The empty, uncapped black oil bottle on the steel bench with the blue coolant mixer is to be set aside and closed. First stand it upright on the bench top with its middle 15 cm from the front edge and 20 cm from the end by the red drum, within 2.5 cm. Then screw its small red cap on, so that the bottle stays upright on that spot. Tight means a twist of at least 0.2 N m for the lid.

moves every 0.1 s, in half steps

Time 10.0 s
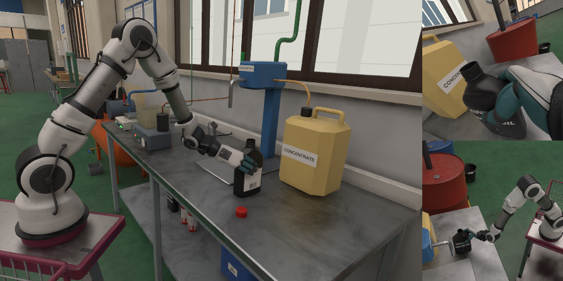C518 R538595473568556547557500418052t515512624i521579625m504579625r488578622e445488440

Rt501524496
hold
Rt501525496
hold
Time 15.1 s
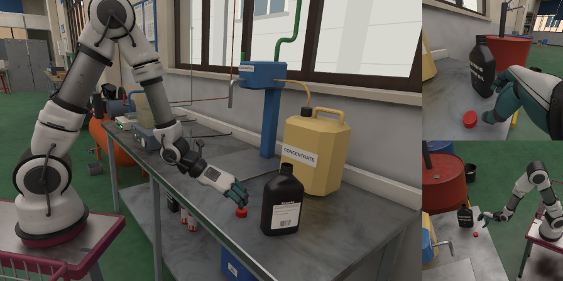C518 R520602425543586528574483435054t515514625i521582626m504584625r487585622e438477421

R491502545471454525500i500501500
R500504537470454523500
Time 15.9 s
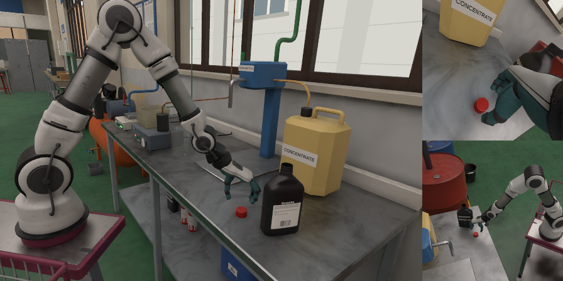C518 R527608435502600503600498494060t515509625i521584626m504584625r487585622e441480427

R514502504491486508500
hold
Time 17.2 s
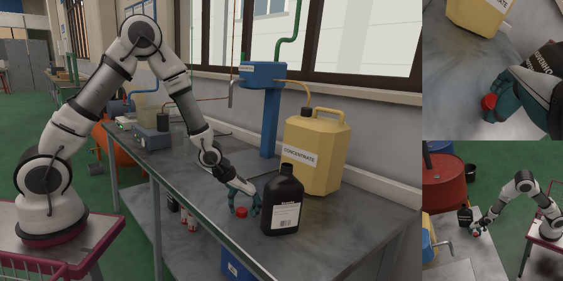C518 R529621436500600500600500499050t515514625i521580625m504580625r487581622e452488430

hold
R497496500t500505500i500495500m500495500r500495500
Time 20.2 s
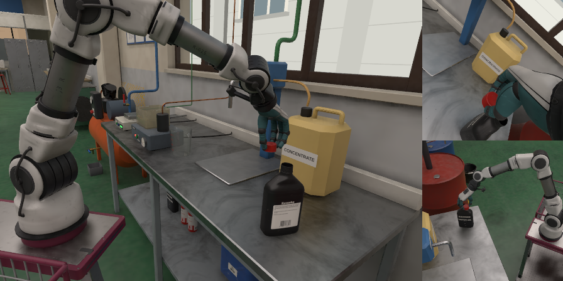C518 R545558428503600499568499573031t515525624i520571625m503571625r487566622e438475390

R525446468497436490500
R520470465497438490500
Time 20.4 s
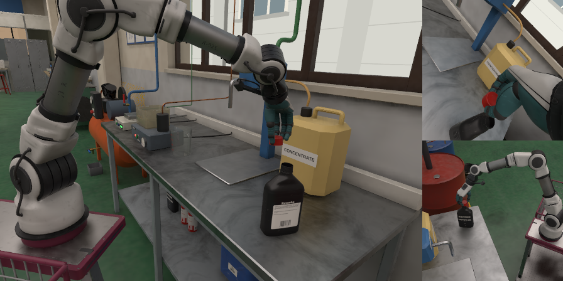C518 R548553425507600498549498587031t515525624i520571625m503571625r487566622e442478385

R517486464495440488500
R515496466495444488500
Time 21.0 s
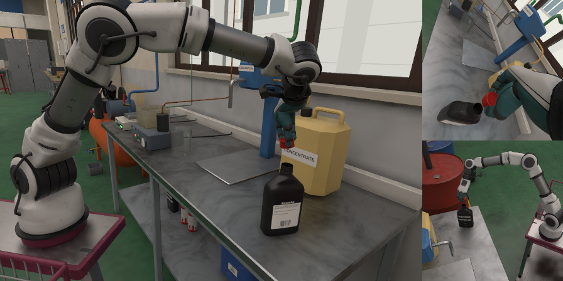C518 R553553417518598500502499600031t515525624i520571625m503571625r487566622e453488374

R502498493499490498500
R497496497499496498500t501528491m501489496
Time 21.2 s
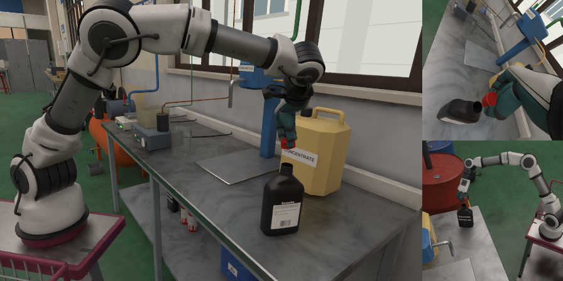C518 R554553416519598501498500600031t515525624i520571625m503571625r487566622e454489374

hold
hold
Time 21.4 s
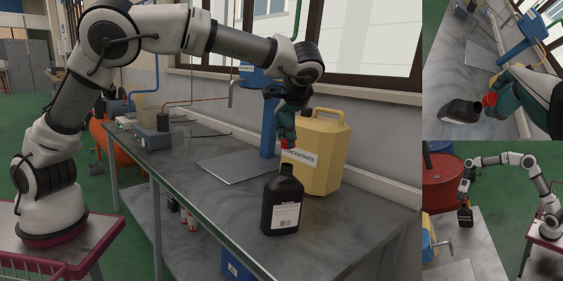C518 R553553416519598500497500600031t514525624i520571625m503571625r487566622e454489374

R497518497
R497536497
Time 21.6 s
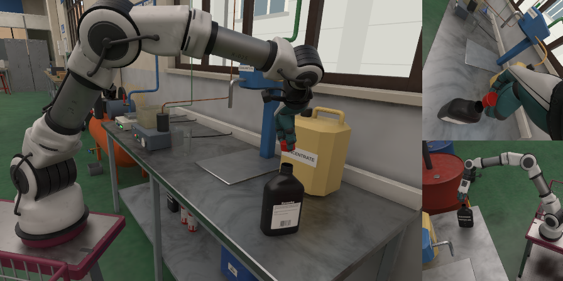C518 R553556416519598500497500600031t514525624i520571625m503571625r487566622e454489374

R496544498
R496540498
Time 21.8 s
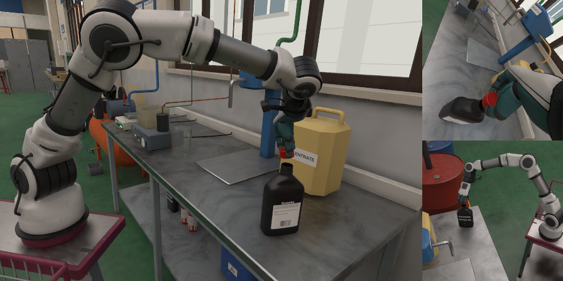C518 R553560416519598500497500600031t514525624i520571625m503571625r487566622e455490373

R497530497
R497518497
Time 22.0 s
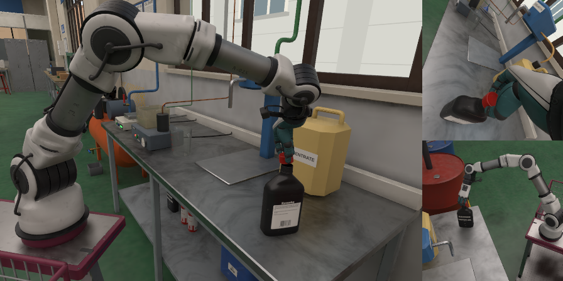C518 R553564416519598500497500600031t514525624i520571625m503571625r487566622e456491372

R497510497
R499504498
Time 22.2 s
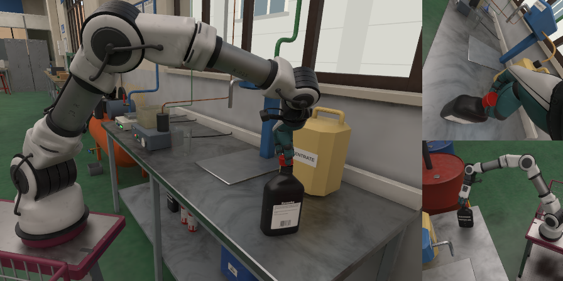C518 R553566416519598500497500600031t514525624i520571625m503571625r487566622e456491372

R502502499501500502500
R504500499501500504500
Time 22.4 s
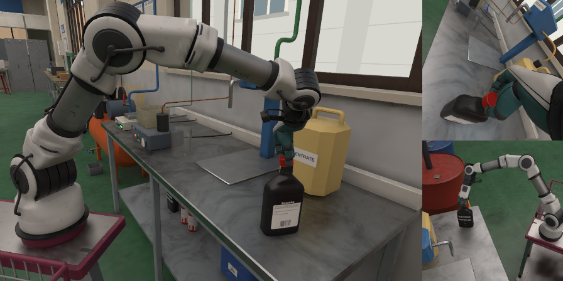C518 R554566416518598501497500600031t514525624i520571625m503571625r487566622e457492372

R506500498499500511500
R507500499500500518500
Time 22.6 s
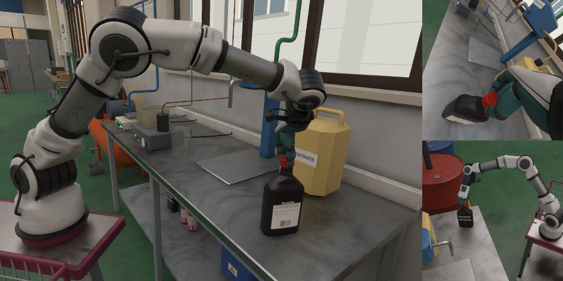C518 R554566416515599500497500600031t514525624i520571625m503571625r487566622e459493372

R506504498500500524500
R503506497500500524500
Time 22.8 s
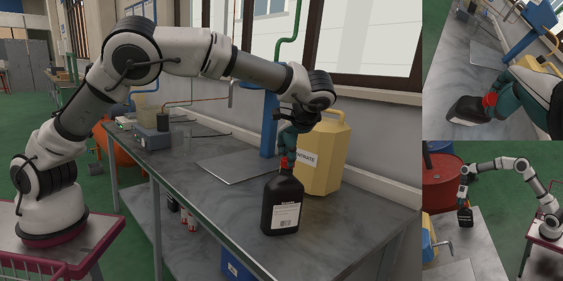C518 R555567416504600500497500600031t514525624i520571625m503571625r487566622e464497373

R499504498499500514500
hold
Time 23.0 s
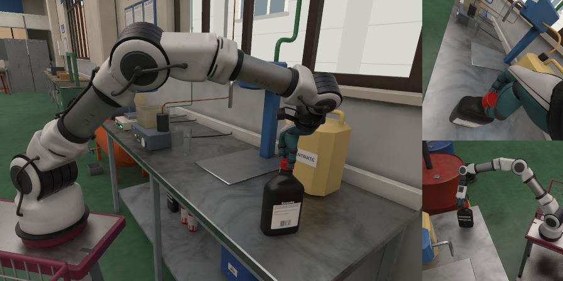C518 R555568416500600500497500600031t514525624i520571625m503571625r487566622e466499374

hold
hold
R499504498t504532488i500479493m501487495
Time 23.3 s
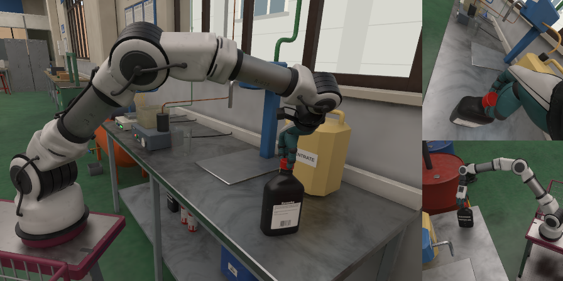C518 R555568416500600500497500600031t514525624i520571625m503571625r487566622e466499374

R499512498t505535486i500477492m501486495
R497514500t505536486
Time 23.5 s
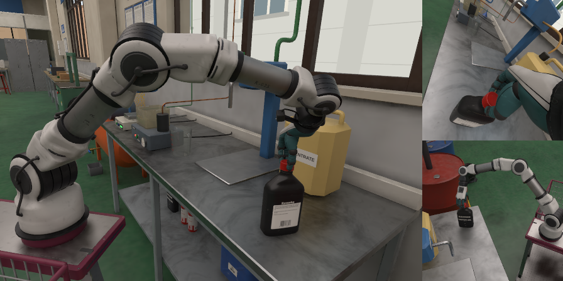C518 R555570416500600500497500600031t514525624i522570625m503571625r487566622e467500374

R497510500500508500500
R497510500500544500500
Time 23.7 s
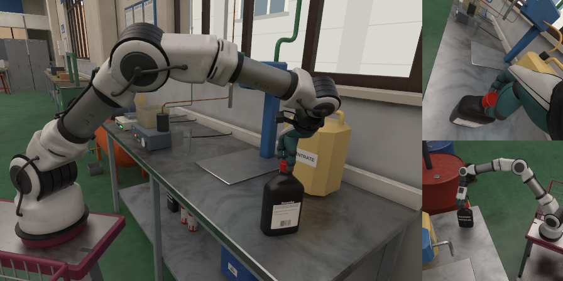C518 R555570416500600500499500600030t514524624i522569625m504570625r487566622e466499374

R497508500500584500500
R497508500500604500500
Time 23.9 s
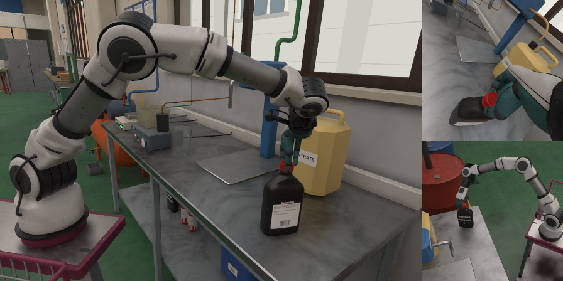C518 R555570417500600500529500596030t514524624i522569625m504570624r487566622e460492376

R499508498500606500500
R499508498500600500500t505538485i498479493
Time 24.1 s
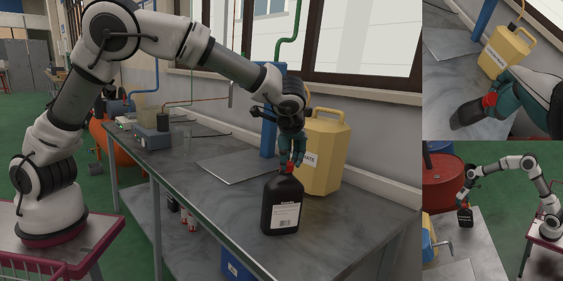C518 R555570417499600500556500583030t514524624i522569625m504570624r487566622e452485382

R499510498499596498500
R499508498499588498500
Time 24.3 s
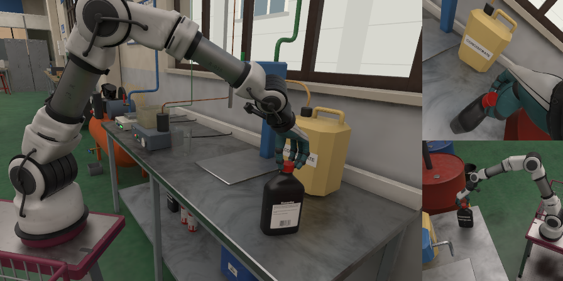C518 R555570417499600500587501549030t514524624i521569625m504570624r487566622e447480391

R497508497499578498500e478482588
R499508498500574500500e486492585
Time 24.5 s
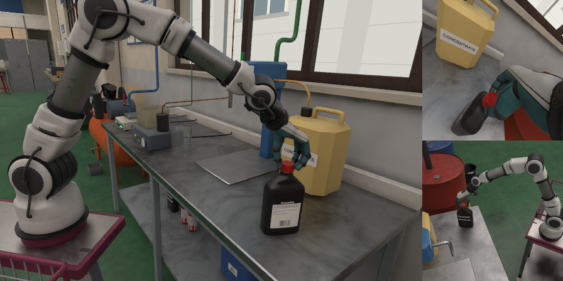C518 R556570417500600500596500529031t514524624i521569625m504570624r487566622e443478400

R499508498500572500500e493500590
R497508500498572501500e499508591
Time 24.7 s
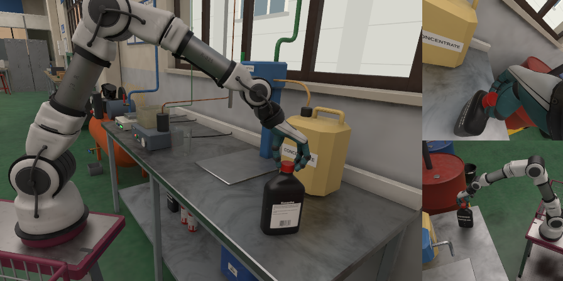C518 R556570417500600501600500503031t514524624i521569625m503570624r487566622e442477409

R497508497497572500500e506516593
R499508496497584500500e513530607
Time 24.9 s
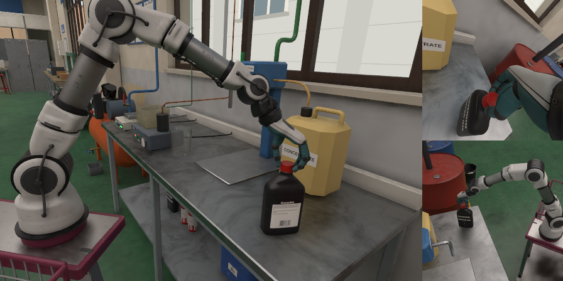C518 R556570417500600501597501476030t514524624i521569625m503570624r487566622e442479418

R497508497498598501500
R499508498498604501500
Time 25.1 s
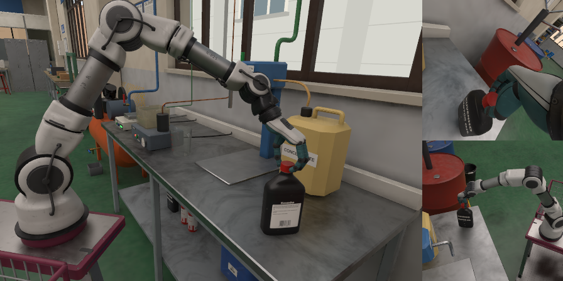C518 R556570417500600502578501438030t514524624i521569625m503570624r487566622e444483430

R497506497496604501500t505534488i499480494m501489497
R496502498496576501500t502516496i499491498m501495499
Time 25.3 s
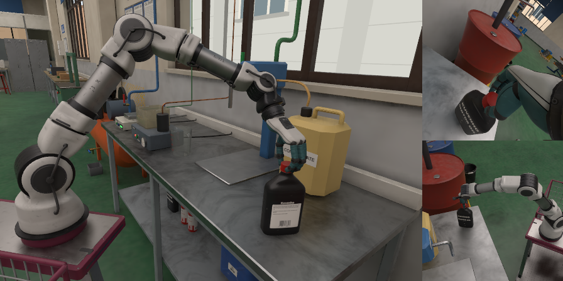C518 R557570416500600501549501413031t514524624i521569625m504570625r487566622e449490440

R497496500498534501500t500499500i500501500m500501500
Rt500498500i500502500m500502500r500503500
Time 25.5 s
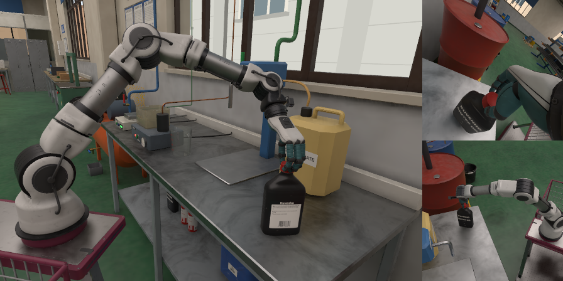C518 R557570417500600500536500407033t514523624i521571625m504571625r487566622e451493442

R496496498t500496500i500504500m500504500r500505500
Rt500490500i500510500m500509500r500512500
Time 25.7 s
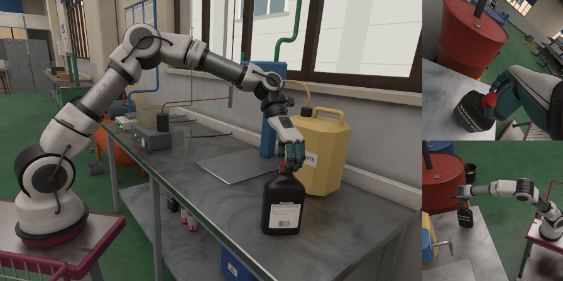C518 R556570417500600500536500407036t514522624i521572625m504573625r487567622e451493443

Rt501491500i500511500m500509500r500511500
Rt501495500i500505500m500504500r500508500
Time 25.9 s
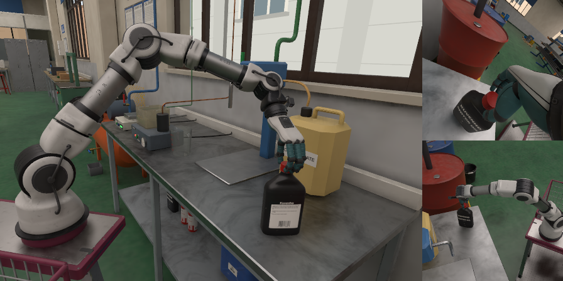C518 R556570417500600500536500407051t514514624i521580625m504580625r487577622e451493443

Rt501500500i500499500m500499500
Rt500501500
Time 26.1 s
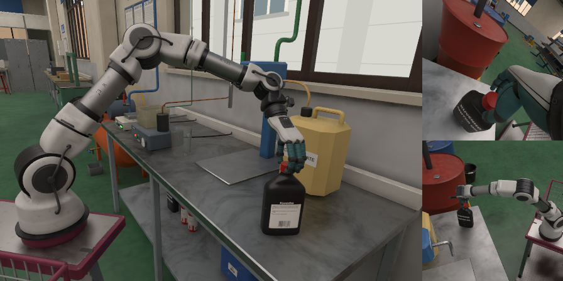C518 R556570417500600500536500407051t515514624i521580625m504579625r487580622e451493443

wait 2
R499496498
R502494499
